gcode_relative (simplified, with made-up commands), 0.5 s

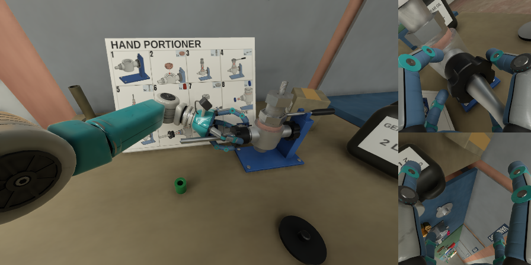R 432 -428 1231, 72 -27 -64, 48 -48 74, 126, tips 0 -73 123, 72 0 123, 0 72 123, -72 0 123. L 461 -91 1008, -21 -94 -25, -95 14 28, 72, tips 0 43 123, 42 0 123, 0 -42 123, -43 0 123. Base. Head 2 37. Camera 163 3 1238, 80 3 -61, 4 -100 0

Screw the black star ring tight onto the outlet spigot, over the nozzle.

T2 G91 G1 X-0.3 Y0.0 Z-0.4 A0.0 B-0.5 C0.0 S64.1
T2 M100 (thumb) 0.0 -1.8 0.1
T2 M100 (index) -8.5 0.0 0.1
T2 M100 (middle) 0.0 7.9 0.0
T2 M100 (ring) 7.4 0.0 0.0
